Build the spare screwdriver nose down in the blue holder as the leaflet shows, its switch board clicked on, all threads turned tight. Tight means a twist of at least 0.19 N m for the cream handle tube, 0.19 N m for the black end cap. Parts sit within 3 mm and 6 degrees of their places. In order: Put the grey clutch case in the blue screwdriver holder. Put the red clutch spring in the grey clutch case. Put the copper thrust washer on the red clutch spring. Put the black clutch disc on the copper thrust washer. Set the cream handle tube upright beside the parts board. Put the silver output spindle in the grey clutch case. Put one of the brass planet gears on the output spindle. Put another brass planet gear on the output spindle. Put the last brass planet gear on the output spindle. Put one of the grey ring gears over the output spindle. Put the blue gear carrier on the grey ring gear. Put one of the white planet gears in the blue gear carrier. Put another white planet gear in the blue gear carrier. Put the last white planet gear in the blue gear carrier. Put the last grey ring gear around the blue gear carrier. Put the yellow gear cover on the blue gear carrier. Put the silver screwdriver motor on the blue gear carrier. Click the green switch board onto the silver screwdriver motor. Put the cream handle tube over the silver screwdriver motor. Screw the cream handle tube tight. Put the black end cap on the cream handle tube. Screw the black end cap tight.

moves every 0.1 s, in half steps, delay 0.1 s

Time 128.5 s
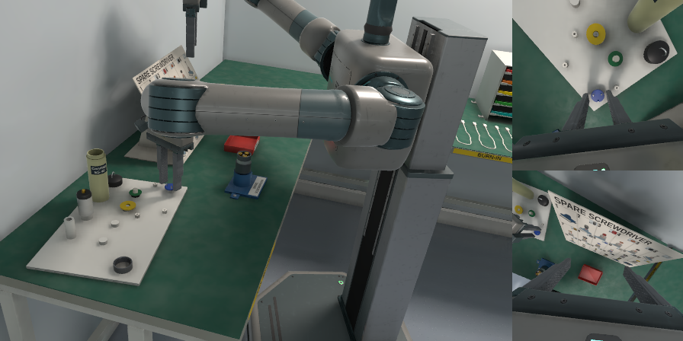C529 R460594606500600500493500600128e510553668 L457667520500600500419500559042e476574440

hold
L502498499
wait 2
L502498499500500500487
hold
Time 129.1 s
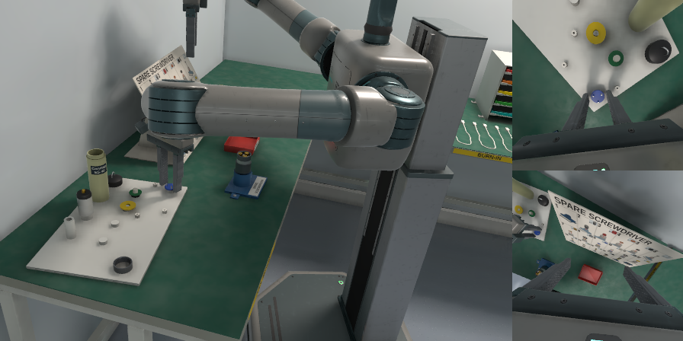C529 R460594606500600500493500600128e510553668 L457667520500600500419500559040e475575440

hold
hold
L502488499500500500496
L502472499
L509446501
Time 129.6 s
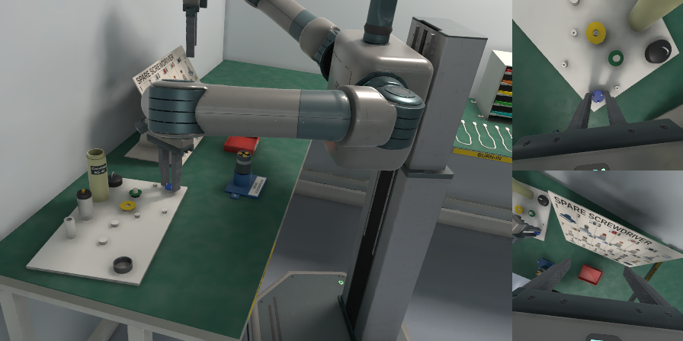C529 R460594606500600500493500600128e510553668 L457666520500600500419500559032e476574441

L523424505500502500500
L546412512500504500500
L569412524500506500500e506438511
L590422531500506500500
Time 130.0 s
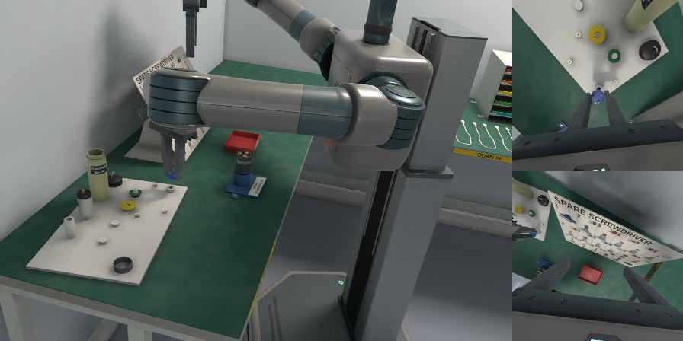C529 R460594606500600500493500600128e510553668 L461654522500600500420500560032e476565440

L603432538500508500500
L612444539499508498500
L614452540499508498500
L617458542499508498500e500460552
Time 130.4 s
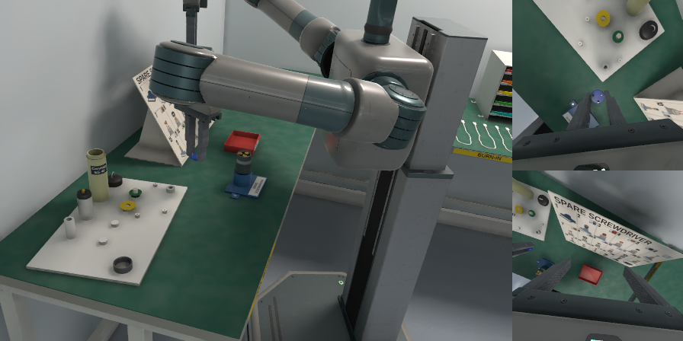C529 R460594606500600500493500600128e510553668 L478643528499600500423499564032e477557446

L619464541500508500500
L614474540500508500500
L607488537501506497500
L583506529501506497500
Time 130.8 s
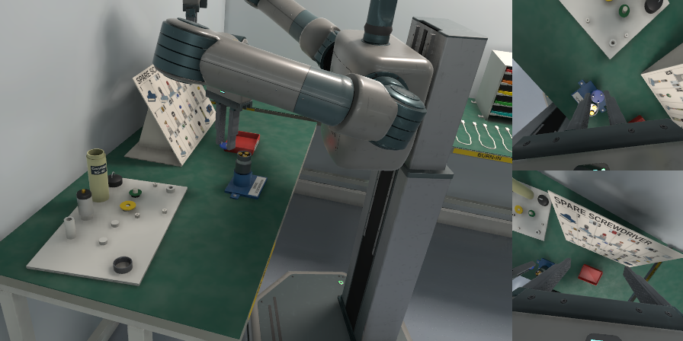C529 R460594606500600500493500600128e510553668 L498638535499600500426499567032e477550457

L554524518
L528526508
L511518501
hold
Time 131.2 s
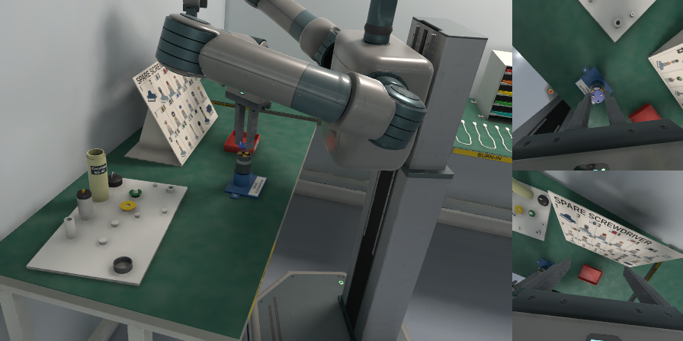C529 R460594606500600500493500600128e510553668 L507641539500600500427500569032e476553462

hold
hold
L502500499
L502504499
L502508499
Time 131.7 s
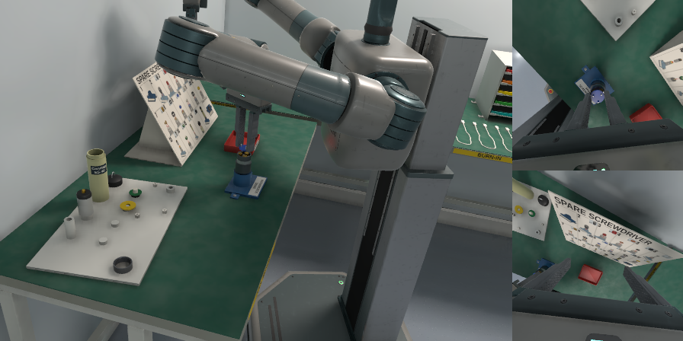C529 R460594606500600500493500600128e510553668 L507642539500600500427500569032e476553462

L502510499
L502510499
L502510499
L502512499
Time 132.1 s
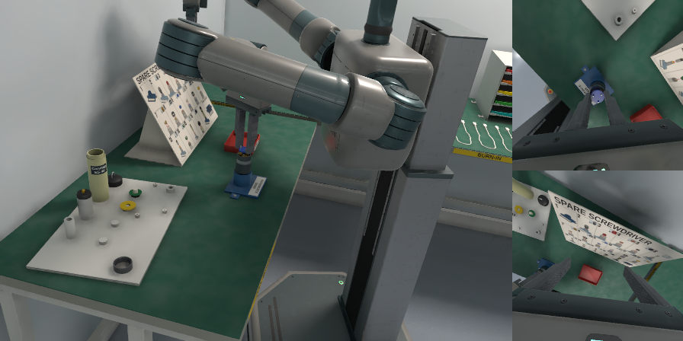C529 R460594606500600500493500600128e510553668 L507643539500600500427500569032e476554463

L501512497
L503510497
L503506497
hold
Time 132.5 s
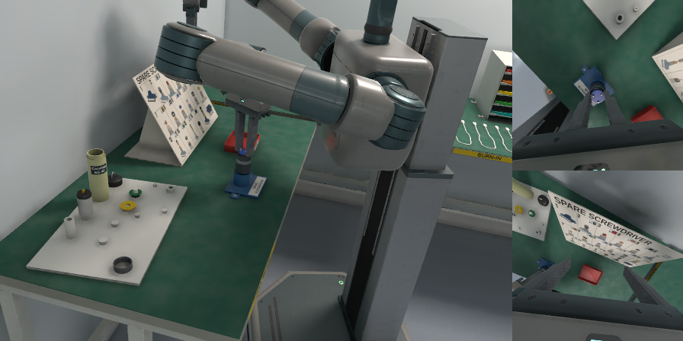C529 R460594606500600500493500600128e510553668 L507646539500600500427500569032e475556463

L502500499
hold
hold
L501498497500500500510
L501498497500500500509
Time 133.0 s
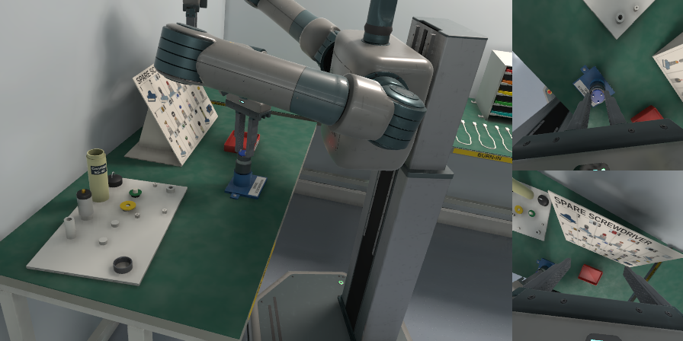C529 R460594606500600500493500600128e510553668 L507646539500600500427500569033e475556463

hold
hold
L502490499
L502472499e505478496
L492456496
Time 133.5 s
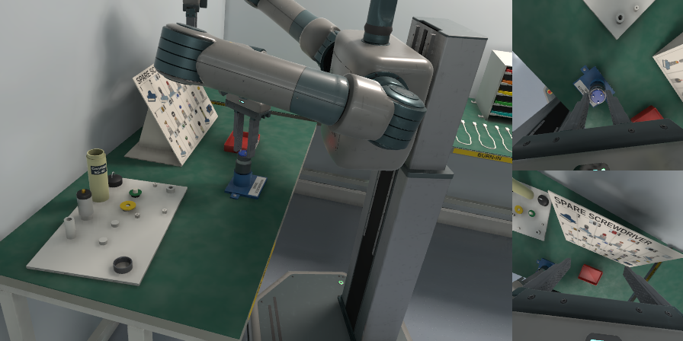C529 R460594606500600500493500600128e510553668 L507645539500600500427500569041e476555463

L474450492
L446462484500500500494
L417482477
L393506470500498500493
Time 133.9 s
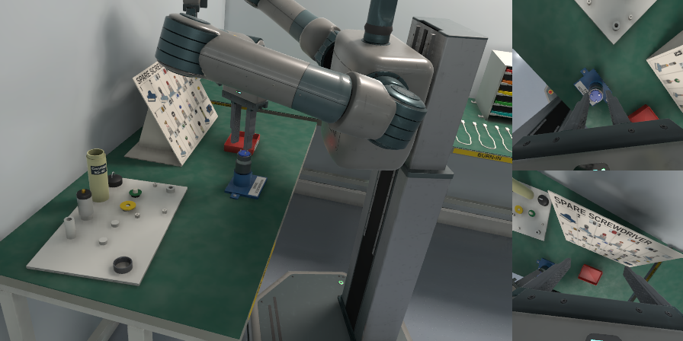C529 R460594606500600500493500600128e510553668 L501638538500600500427500569035e477552457

L384520468
L380528468501498502494e498534454
L380530468e498532463
L380532468
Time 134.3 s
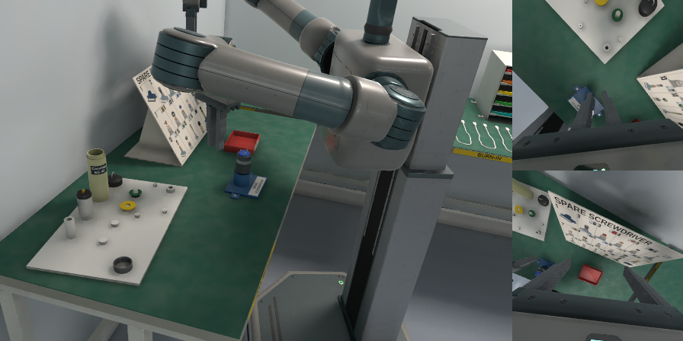C529 R460594606500600500493500600128e510553668 L481642533501600500427500568022e476557449

L380534468
L382542467
L384550468
L396560471499498503500
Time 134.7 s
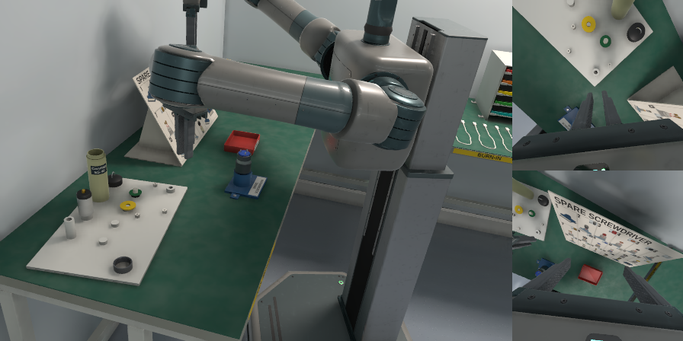C529 R460594606500600500493500600128e510553668 L461648528501600500427500568022e476565445

L410572477
L436574483
L461568490
L484548495
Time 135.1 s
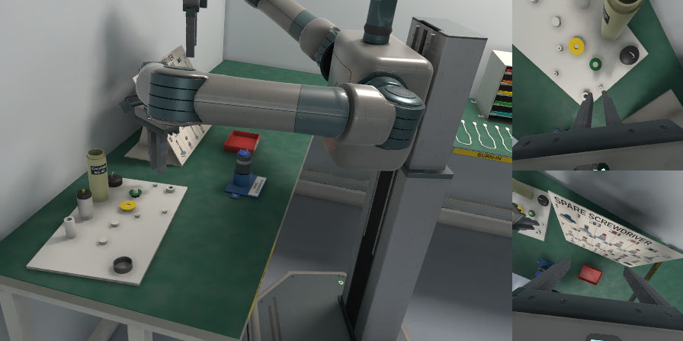C529 R460594606500600500493500600128e510553668 L446660524501600500426501568022e474574446

hold
L502508499
hold
hold
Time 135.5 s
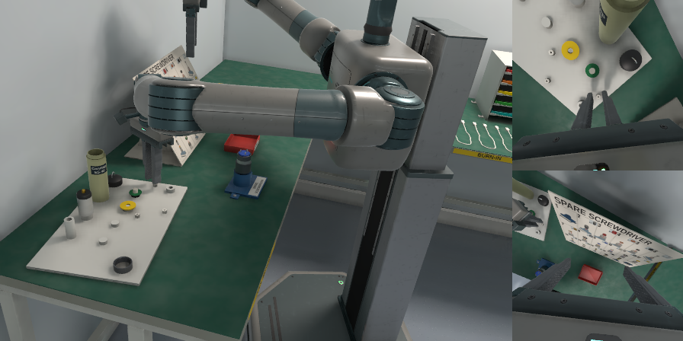C529 R460594606500600500493500600128e510553668 L444665524500600500426500567022e474576447

hold
L502508499
L502518499
L502526499e499514504
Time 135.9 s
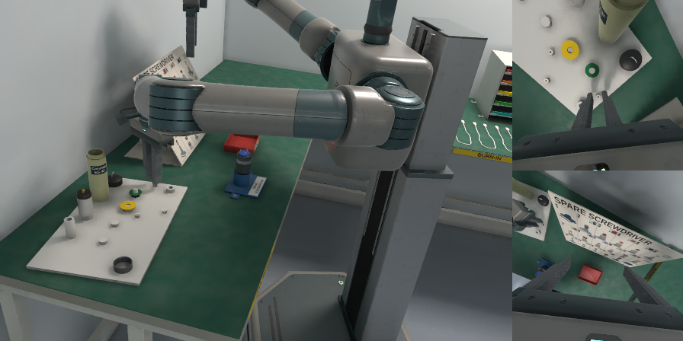C529 R460594606500600500493500600128e510553668 L445666524500600500426500568022e474577447

L500524500e499512504
hold
L502506499
hold
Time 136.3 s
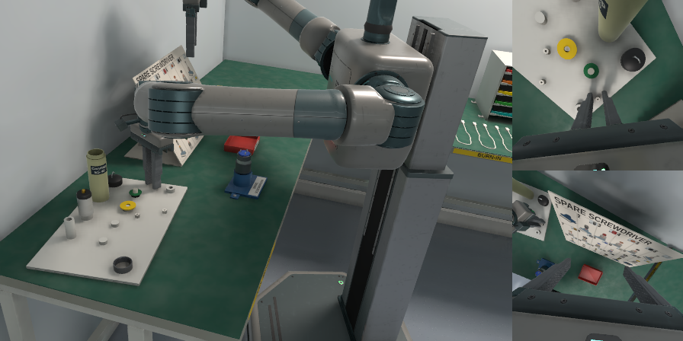C529 R460594606500600500493500600128e510553668 L444669524500600500426500568022e474578447

hold
hold
L501498497502500499487
hold
hold
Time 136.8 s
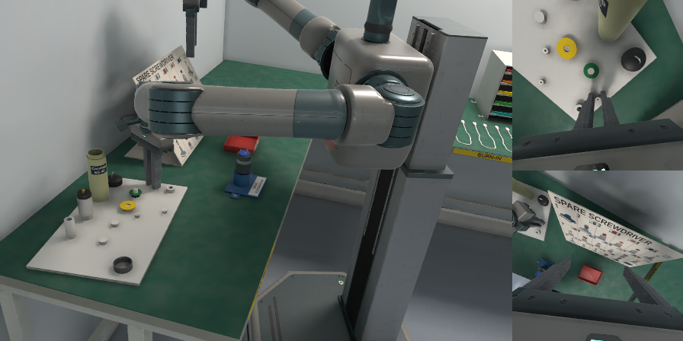C529 R460594606500600500493500600128e510553668 L444670524500600500426500568011e474578447

L504498499500500500500
L504494499500500500497
L504478501
L511454501500498500500
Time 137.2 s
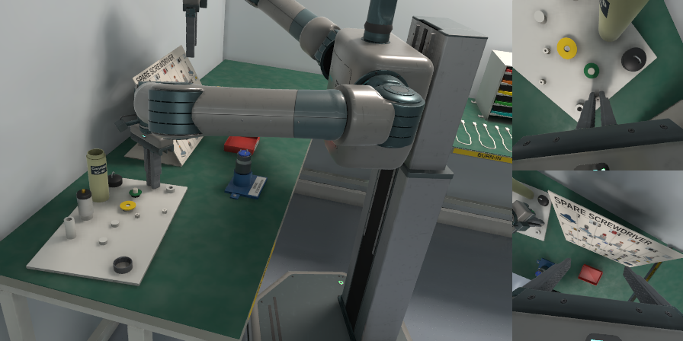C529 R460594606500600500493500600128e510553668 L445669524500600500426500568011e474578447

L531428505500490500500
L558412508500480500500
L588410513500472500500
L608420515498468501500e509436495
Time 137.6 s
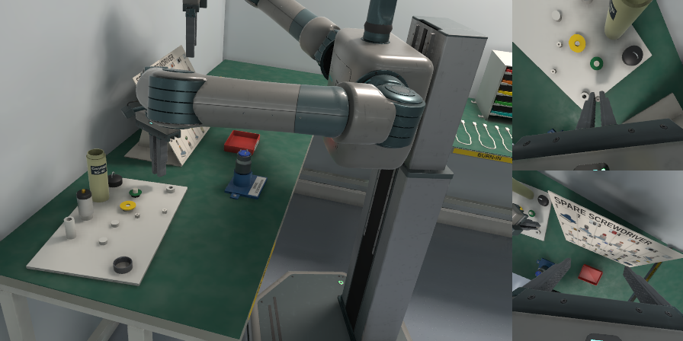C529 R460594606500600500493500600128e511553668 L452656525500600500420500560011e475569445

L622432519500466500500e509442501
L629442521499464498500e508444512
L633450522499464498500
L637454520499464498500
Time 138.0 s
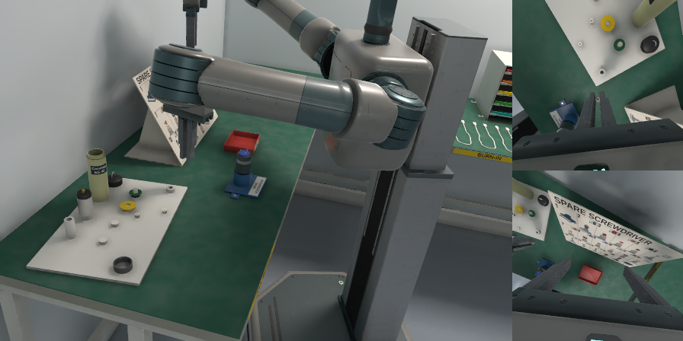C529 R460594606500600500493500600128e510553668 L473645529499600500410499543011e476559446

L637458520499464498500
L637460520499466498500
L629468521499468498500e505456549
L616478519501474497500e506462551
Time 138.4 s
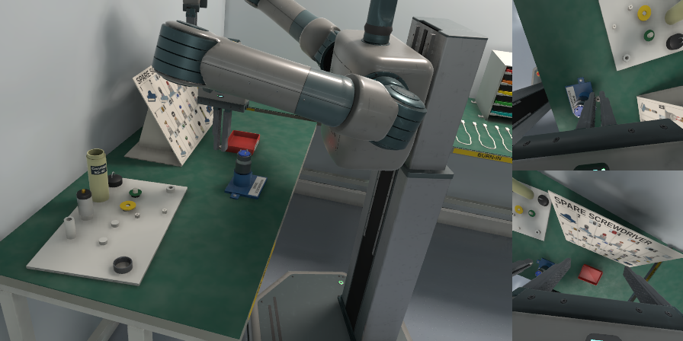C529 R460594606500600500493500600128e510553668 L495639532499600499403499524011e478550453

L587496514502482499500e503480541
L558508508
L530512503
hold
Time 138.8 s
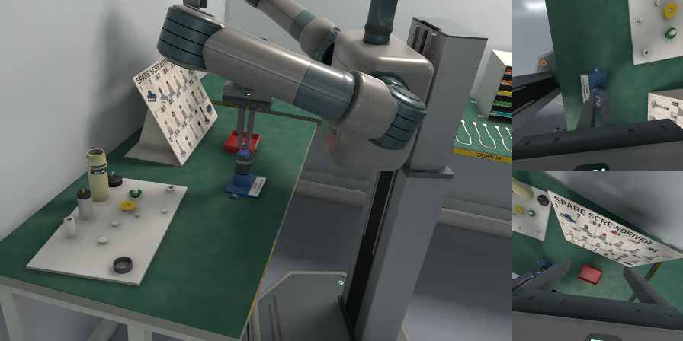C529 R460594606500600500493500600128e510553668 L507639534499600500401499516011e478547459

L506502498499500498500
hold
hold
hold
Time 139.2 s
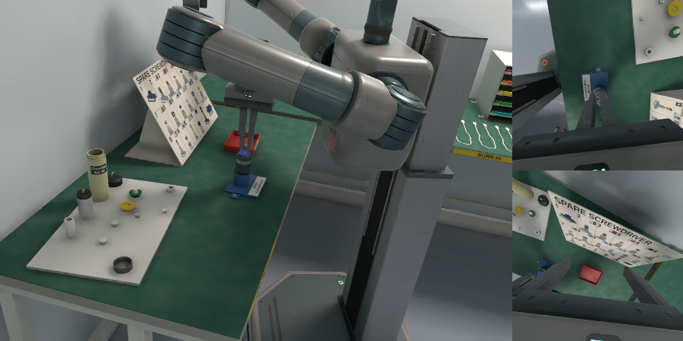C529 R460594606500600500493500600128e510553668 L507639534500600499401500516011e478548459

L502502499
L500506500
L501510502
L502512499
L502512499
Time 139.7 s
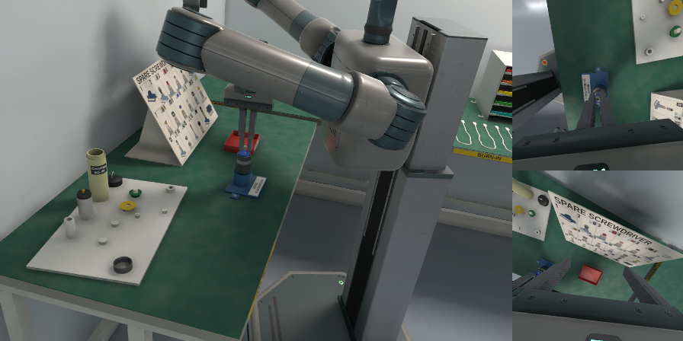C529 R460594606500600500493500600128e510553668 L507641535500600499401500516011e477549460

L502512499
L502512499
L502512499
L501510497
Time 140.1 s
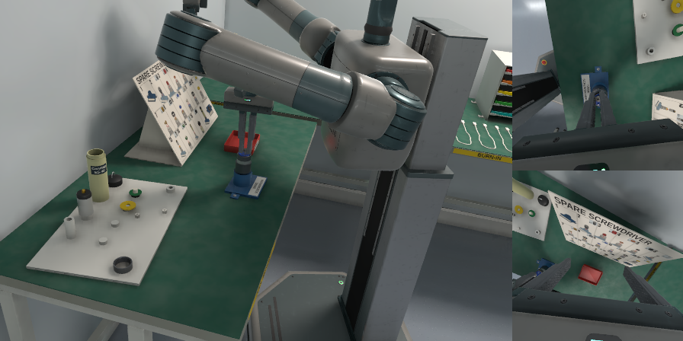C529 R460594606500600500493500600128e510553668 L507643535500600499401500516011e477551460

L503506497
hold
hold
hold
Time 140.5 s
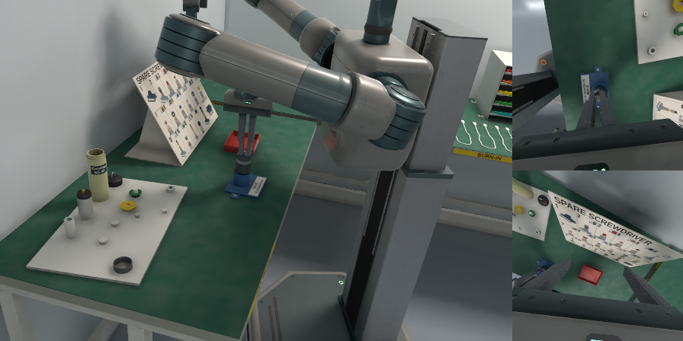C529 R460594606500600500493500600128e510553668 L507644535500600500401500516011e477551460

L502498499500500500506
hold
L502496499
L499484496
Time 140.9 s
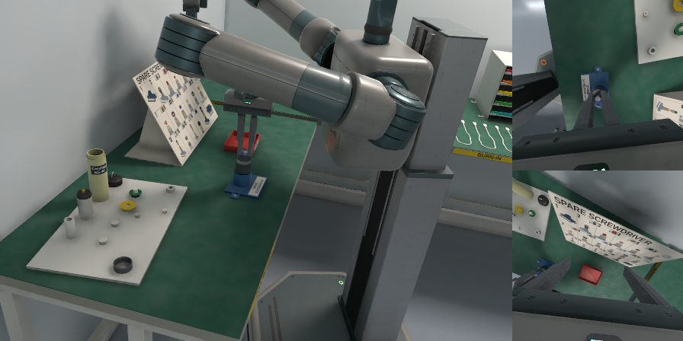C529 R460594606500600500493500600128e510553668 L507644535500600499401500516017e477551460

L495470491500504500500
L478464478500512500500
L458470461500522500503
L435486442500536500500
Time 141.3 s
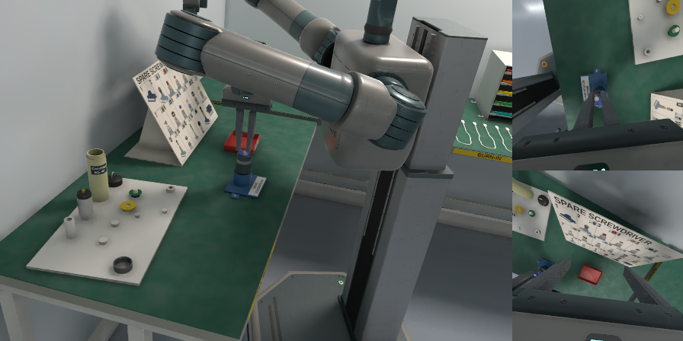C529 R460594606500600500493500600128e510553668 L504639532500600499402500522019e478549455

L417500428500550500500e508524403
L407512421501560502500e511534398
L404520418501566502500e514538401
L404526418501566502500e516544406
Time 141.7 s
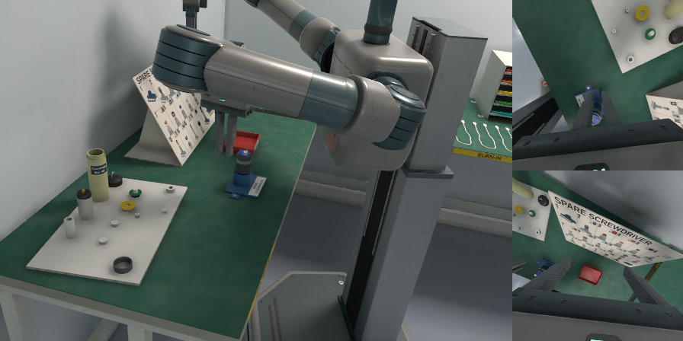C529 R460594606500600500493500600128e510553668 L489641520500600500414500551020e479554438

L404530418500568500503e517544412
L406534417500568500500
L406538417498568501500
L409548421499568503500
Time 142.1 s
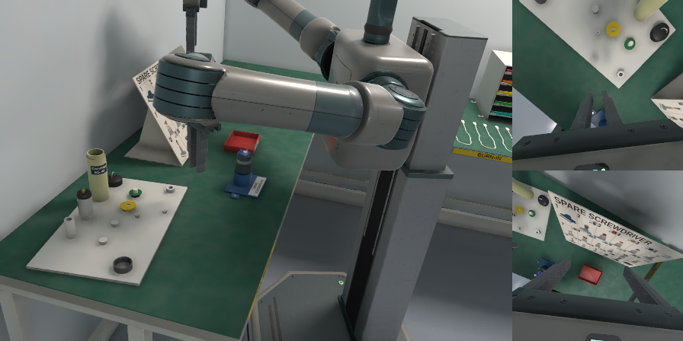C529 R460594606500600500493500600128e510553668 L472646506501600500441500580023e482562423

L412556426499566503500
L426566436501560502500
L441570448501548502500
L464566468501532502500
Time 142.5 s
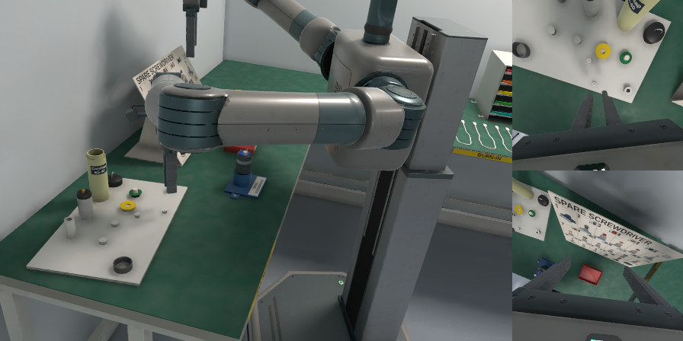C529 R460594606500600500493500600128e511553668 L459657495501600500472500596023e485571416

L483556480499518503500e499532496
L496536493e498518501
Le496506508
hold
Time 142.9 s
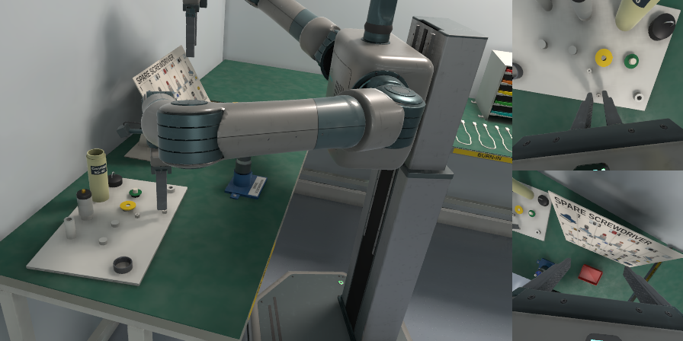C529 R460594606500600500493500600128e511553668 L456665493500600500480500598023e484575416

hold
hold
L502508499
L502518499
L502526499
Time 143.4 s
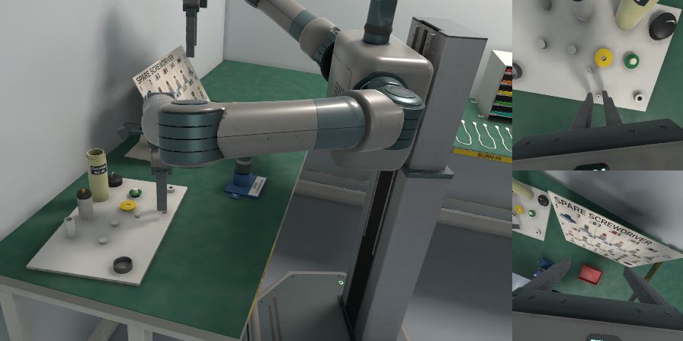C529 R460594606500600500493500600128e511553668 L456665493500600500480500598023e484575416

L502524499
L502516499
hold
hold
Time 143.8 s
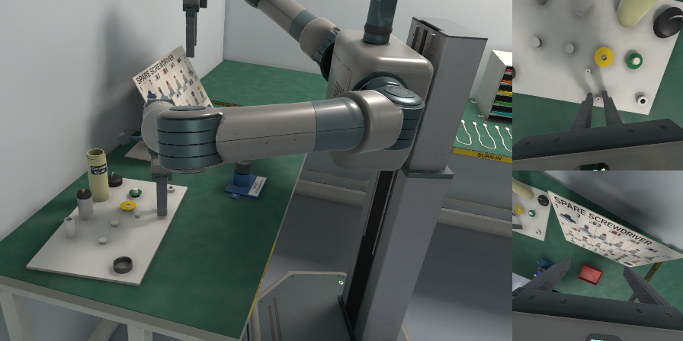C529 R460594606500600500493500600128e510553668 L456669493500600500480500598023e484578416

hold
L502498499500500500486
hold
hold
hold
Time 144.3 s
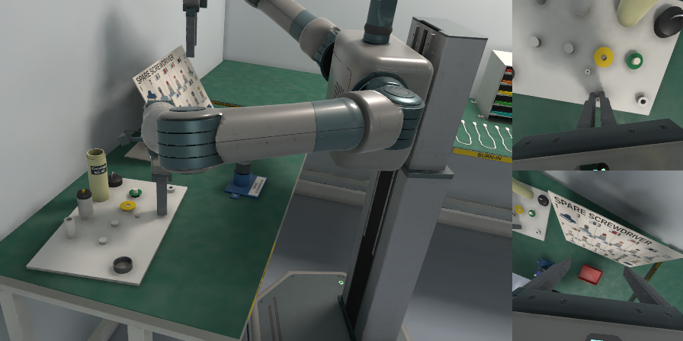C529 R460594606500600500493500600128e510553668 L456670493500600500480500598011e484578417

L502494499
L504476499502500499497
L508454504502502499506
L524428522500506500500
L545414542500510500500
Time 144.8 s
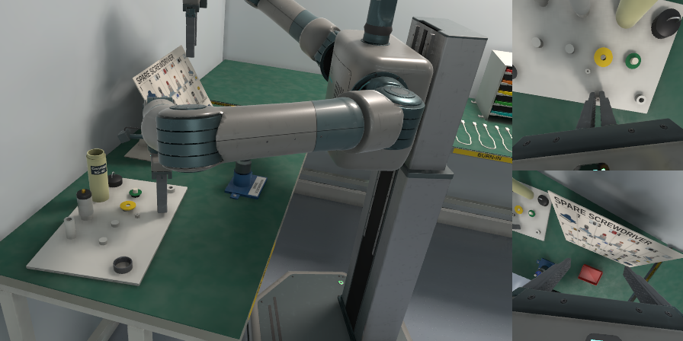C529 R460594606500600500493500600128e511553668 L457665494500600500480500598011e484574416

L567412564500514500500
L582420578500516500500e482446554
L592432588500518500500e478450568
L595442591500518500500e477454577
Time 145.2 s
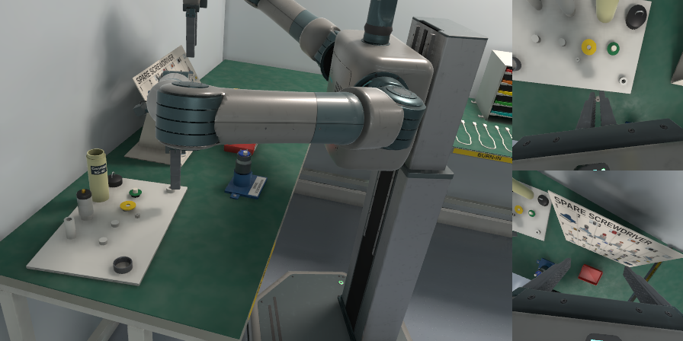C529 R460594606500600500493500600128e511553668 L467651505499600500488500599011e482565424

L598450592499518498500e476464586
L598454594501518497500e478466593
L599460596501518497500
L599462596502518499500
